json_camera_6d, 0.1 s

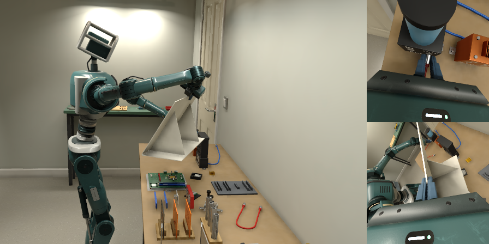R 30 -124 1752, -15 41 90, 80 59 -14, 3. L 25 144 2482, 52 81 26, 14 22 -97, 13. Base. Camera 740, 5 -97 -23
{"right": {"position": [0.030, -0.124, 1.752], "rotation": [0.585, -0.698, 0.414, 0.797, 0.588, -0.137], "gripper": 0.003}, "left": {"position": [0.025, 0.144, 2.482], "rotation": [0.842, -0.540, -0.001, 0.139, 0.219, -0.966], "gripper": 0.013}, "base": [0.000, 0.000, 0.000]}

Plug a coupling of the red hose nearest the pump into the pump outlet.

{"right": {"position": [0.032, -0.124, 1.753], "rotation": [0.589, -0.693, 0.414, 0.793, 0.593, -0.136], "gripper": 0.000}, "left": {"position": [0.035, 0.140, 2.484], "rotation": [0.816, -0.575, 0.049, 0.150, 0.128, -0.980], "gripper": 0.000}, "base": [0.000, 0.000, 0.000]}
